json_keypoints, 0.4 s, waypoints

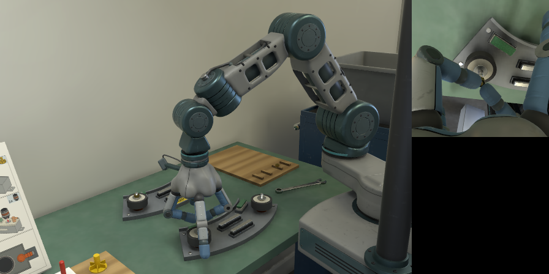R 291 362 61, 0 -1 -100, -42 -91 1, 5, tips 0 -12 127, 112 0 147, 0 12 127, -112 0 147. Camera -448 787 582, 80 -49 -34, -53 -85 -4
{"arm": {"points": [291.0, 362.9, 181.4, 296.3, 373.0, 61.3, 285.9, 350.4, 61.5], "thumb": [0.0, -11.5, 127.2], "index": [112.4, 0.0, 147.5], "middle": [0.0, 12.3, 127.3], "ring": [-112.4, 0.0, 147.5]}}

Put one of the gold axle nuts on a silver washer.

{"arm": {"points": [291.4, 362.3, 177.0, 296.4, 372.0, 57.0, 287.1, 352.0, 57.0], "thumb": [0.0, -10.4, 126.0], "index": [112.1, 0.0, 147.7], "middle": [0.0, 10.8, 125.5], "ring": [-112.1, 0.0, 147.7]}}
